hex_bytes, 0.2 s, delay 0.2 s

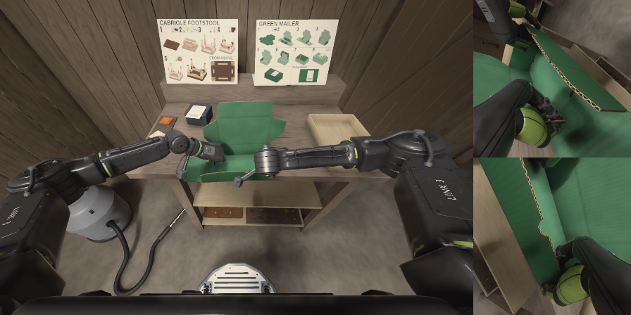R 128 512 366, 48 88 4, -32 13 94, 20, tips 15 29 125, 24 63 125, 7 65 125, -9 40 65, -21 39 58. L -85 531 442, 2 90 44, -100 0 4, 0, tips 13 -33 124, 22 -43 123, 6 -47 122, -10 -44 55, -22 -42 51. Base. Head 0 49. Camera 1409, 0 75 66, 100 0 0

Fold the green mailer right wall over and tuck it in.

7FB80080D800800800C508017E08038008208037FA81A8048008008007FF7FE812800800800800800800FFF800800800800800800800800800800800800800800800800800800800800
